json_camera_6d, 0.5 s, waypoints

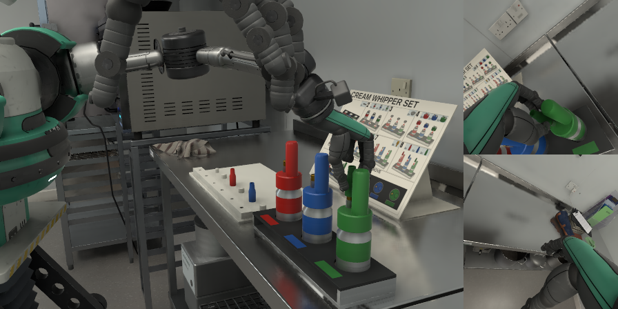R -27 -42 285, 3 97 24, 99 1 -14, 96, tips 15 -12 123, 21 106 124, 4 106 125, -13 107 122, -28 104 102. L 203 47 756, 6 96 26, -91 16 -39, 10, tips 15 -35 124, 24 -60 125, 5 -60 125, -10 -43 56, -22 -42 51. Base. Camera 426, -3 -97 -25
{"right": {"position": [-0.027, -0.042, 0.285], "rotation": [0.135, -0.245, 0.960, 0.991, 0.008, -0.137], "gripper": 0.096, "thumb": [0.015, -0.012, 0.123], "index": [0.021, 0.106, 0.124], "middle": [0.004, 0.106, 0.125], "ring": [-0.013, 0.107, 0.122], "little": [-0.028, 0.104, 0.102]}, "left": {"position": [0.203, 0.047, 0.756], "rotation": [0.415, 0.208, -0.886, -0.908, 0.162, -0.387], "gripper": 0.010, "thumb": [0.015, -0.035, 0.124], "index": [0.024, -0.060, 0.125], "middle": [0.005, -0.060, 0.125], "ring": [-0.010, -0.043, 0.056], "little": [-0.022, -0.042, 0.051]}, "base": [0.000, 0.000, 0.000]}

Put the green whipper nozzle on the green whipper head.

{"right": {"position": [-0.027, -0.043, 0.285], "rotation": [0.134, -0.245, 0.960, 0.991, 0.008, -0.137], "gripper": 0.096, "thumb": [0.015, -0.012, 0.123], "index": [0.021, 0.106, 0.124], "middle": [0.004, 0.106, 0.125], "ring": [-0.013, 0.107, 0.122], "little": [-0.028, 0.104, 0.102]}, "left": {"position": [0.202, 0.060, 0.760], "rotation": [0.415, 0.207, -0.886, -0.908, 0.162, -0.387], "gripper": 0.000, "thumb": [0.017, -0.060, 0.113], "index": [0.021, -0.045, 0.120], "middle": [0.005, -0.046, 0.118], "ring": [-0.011, -0.044, 0.055], "little": [-0.021, -0.041, 0.051]}, "base": [0.000, 0.000, 0.000]}
